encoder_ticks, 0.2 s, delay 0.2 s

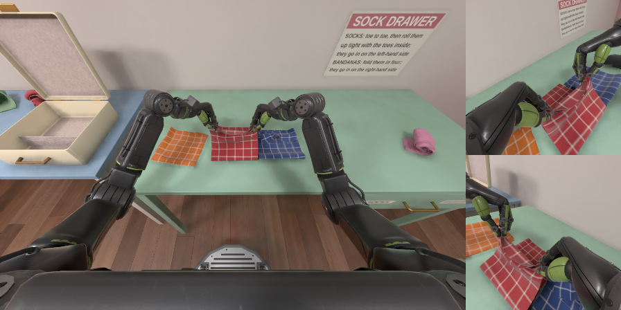R joints 40 17 -18 97 47 -82 17, 559 -82 304, -4 42 -90, 94 34 11, 0, tips 15 41 125, 21 52 126, 3 49 125, -11 43 120, -28 49 109. L joints 44 21 -25 95 53 -77 19, 561 73 309, -5 -42 -91, -92 38 -12, 0, tips 15 -39 126, 23 -52 126, 4 -52 127, -13 -47 122, -28 -49 109. Torso joints 397. Base. Head 0 52. Camera 98 0 721, 61 0 -79, 0 -100 0
2503,2237,1842,3148,2585,1119,2237,0,15,41,125,21,52,126,3,49,125,-11,43,120,-28,49,109,2545,2288,1760,3132,2646,1173,2260,0,15,-39,126,23,-52,126,4,-52,127,-13,-47,122,-28,-49,109,397,0,0,2048,2048,2639

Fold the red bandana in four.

2582,2209,1820,3000,2586,1075,2251,0,19,78,106,19,30,116,5,41,121,-12,43,119,-28,50,109,2632,2240,1734,2954,2652,1133,2259,0,20,-78,106,18,-31,117,5,-40,121,-13,-47,122,-28,-50,109,397,0,0,2048,2048,2639
